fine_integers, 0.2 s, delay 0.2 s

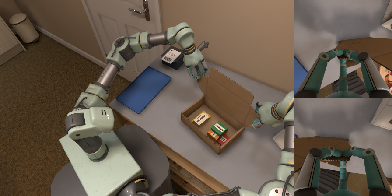R 613 -220 187, 16 35 -92, -46 -80 -38, 4, tips 0 -11 133, 8 4 134, -9 5 134. L 610 106 200, 17 -34 -92, 46 -80 38, 4, tips 0 9 147, 8 -4 147, -10 -6 148. Base. Camera 62 -367 978, 27 55 -79, 79 -59 -14
61286,-21957,18698,-26601,7042,-912,448,0,-1120,13329,786,355,13362,-944,542,13357,60976,10579,19977,26660,6975,1069,414,0,930,14718,781,-441,14749,-1039,-591,14784,0,0,0

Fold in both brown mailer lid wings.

61024,-21839,18679,-25992,8788,-564,48,0,-271,12764,-186,-68,12587,-35,20,12551,60609,10442,19816,26120,8786,640,1970,0,-1647,12942,-2334,1292,11950,2204,1276,12020,-2,-13,-2
